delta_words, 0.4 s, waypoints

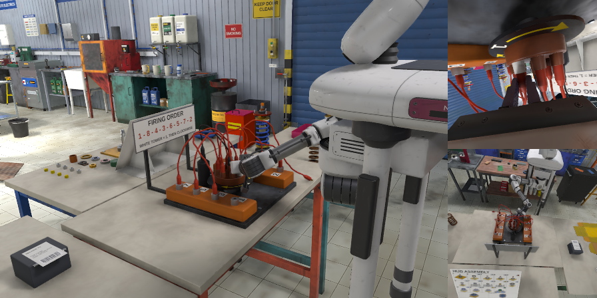R 46 524 1368, -17 34 93, -98 1 -18, 16. Base. Camera 662, -1 31 95, 100 4 0

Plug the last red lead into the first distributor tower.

R down 1 tipaway 0 open 12
